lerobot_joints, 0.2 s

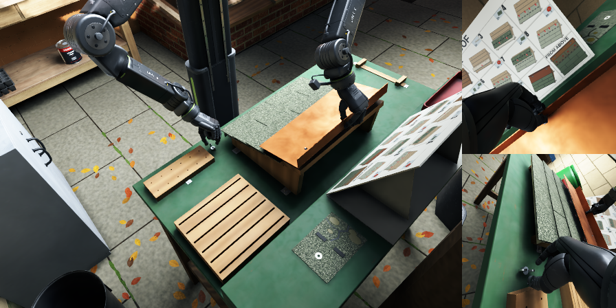R joints 36 71 -113 109 -53 -31 88, 276 -298 857, 24 -19 -95, 63 77 0, 13, tips 12 21 104, 13 57 105, 5 37 63, -8 34 55, -18 33 50. L joints 78 1 -115 63 49 -56 90, 598 -34 988, -4 2 -100, -100 -7 4, 0, tips 13 -33 104, 21 -42 105, 5 -43 105, -8 -36 47, -19 -35 43. Torso joints 925. Base. Camera 899 -661 1625, -53 37 -76, 64 76 -8
{"right_j1.pos": 36.5, "right_j2.pos": 71.2, "right_j3.pos": -113.3, "right_j4.pos": 108.9, "right_j5.pos": -53.0, "right_j6.pos": -30.7, "right_j7.pos": 88.2, "right_grip.pos": 16, "right_thumb_x.pos": 12.4, "right_thumb_y.pos": 21.4, "right_thumb_z.pos": 104.4, "right_index_x.pos": 12.9, "right_index_y.pos": 57.1, "right_index_z.pos": 105.2, "right_middle_x.pos": 4.9, "right_middle_y.pos": 36.5, "right_middle_z.pos": 62.6, "right_ring_x.pos": -8.1, "right_ring_y.pos": 33.7, "right_ring_z.pos": 55.3, "right_little_x.pos": -17.7, "right_little_y.pos": 32.9, "right_little_z.pos": 50.0, "left_j1.pos": 77.6, "left_j2.pos": 1.2, "left_j3.pos": -115.2, "left_j4.pos": 63.0, "left_j5.pos": 49.5, "left_j6.pos": -55.9, "left_j7.pos": 89.7, "left_grip.pos": 0, "left_thumb_x.pos": 12.5, "left_thumb_y.pos": -33.3, "left_thumb_z.pos": 104.1, "left_index_x.pos": 20.8, "left_index_y.pos": -41.8, "left_index_z.pos": 105.3, "left_middle_x.pos": 4.6, "left_middle_y.pos": -42.9, "left_middle_z.pos": 105.0, "left_ring_x.pos": -8.1, "left_ring_y.pos": -35.8, "left_ring_z.pos": 46.7, "left_little_x.pos": -18.5, "left_little_y.pos": -35.5, "left_little_z.pos": 42.9, "t1.pos": 925.3, "forward.pos": 0.0, "left.pos": 0.0, "turn_left.pos": 0.0}

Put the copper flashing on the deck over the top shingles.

{"right_j1.pos": 36.4, "right_j2.pos": 71.2, "right_j3.pos": -113.3, "right_j4.pos": 108.9, "right_j5.pos": -53.1, "right_j6.pos": -30.7, "right_j7.pos": 88.3, "right_grip.pos": 16, "right_thumb_x.pos": 12.3, "right_thumb_y.pos": 21.4, "right_thumb_z.pos": 104.7, "right_index_x.pos": 12.7, "right_index_y.pos": 57.5, "right_index_z.pos": 105.2, "right_middle_x.pos": 4.8, "right_middle_y.pos": 36.5, "right_middle_z.pos": 62.7, "right_ring_x.pos": -8.4, "right_ring_y.pos": 33.5, "right_ring_z.pos": 56.0, "right_little_x.pos": -17.5, "right_little_y.pos": 32.9, "right_little_z.pos": 50.7, "left_j1.pos": 77.4, "left_j2.pos": 1.0, "left_j3.pos": -115.0, "left_j4.pos": 62.2, "left_j5.pos": 49.9, "left_j6.pos": -55.6, "left_j7.pos": 88.9, "left_grip.pos": 0, "left_thumb_x.pos": 18.7, "left_thumb_y.pos": -68.3, "left_thumb_z.pos": 82.1, "left_index_x.pos": 14.4, "left_index_y.pos": -24.5, "left_index_z.pos": 95.9, "left_middle_x.pos": 3.4, "left_middle_y.pos": -28.6, "left_middle_z.pos": 96.6, "left_ring_x.pos": -8.2, "left_ring_y.pos": -35.9, "left_ring_z.pos": 46.4, "left_little_x.pos": -18.3, "left_little_y.pos": -35.6, "left_little_z.pos": 43.0, "t1.pos": 925.4, "forward.pos": -0.1, "left.pos": -0.1, "turn_left.pos": 0.0}
